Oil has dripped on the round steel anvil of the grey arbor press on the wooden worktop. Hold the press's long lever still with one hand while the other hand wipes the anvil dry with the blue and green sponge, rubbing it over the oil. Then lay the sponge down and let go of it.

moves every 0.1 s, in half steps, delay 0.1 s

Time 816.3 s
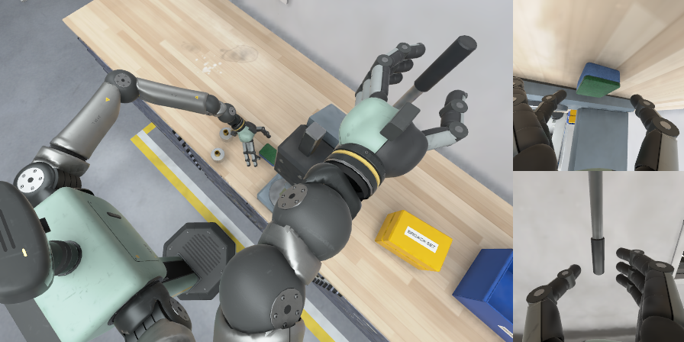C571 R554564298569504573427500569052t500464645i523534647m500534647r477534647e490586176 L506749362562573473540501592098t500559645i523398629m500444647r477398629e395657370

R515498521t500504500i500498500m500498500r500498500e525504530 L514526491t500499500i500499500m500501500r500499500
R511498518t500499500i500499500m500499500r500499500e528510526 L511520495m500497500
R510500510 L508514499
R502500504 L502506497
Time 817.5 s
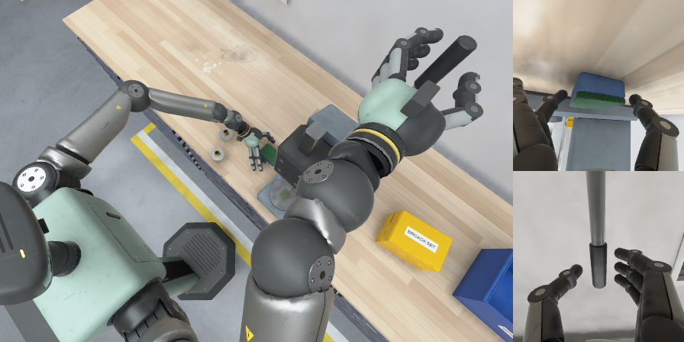C571 R559564304569503572427500569048t500466645i523532647m500532647r477532647e495587182 L511756360563573473539500592095t500557645i523397629m500445647r477397629e400663367

L496496499
hold
Rt500502500i500498500m500498500r500498500 Lt500497500m500501500
Rt500505500i500495500m500495500r500495500 Lt500494500m500505500
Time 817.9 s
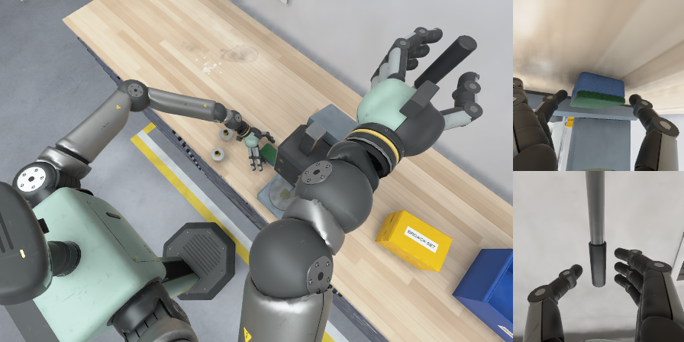C571 R559564304569503573427500569048t500466645i523532647m500532647r477532647e494587182 L511756360563573473539500592095t500557645i523397629m500445647r477397629e400662367

Ri500495500m500495500r500495500 Lt500491500m500508500
Rt500505500i500495500m500495500r500495500 Lt500489500m500511500
Rt500505500i500495500m500495500r500495500 Lm500511500
Rt500505500i500495500m500495500r500495500 Lt500494500m500511500
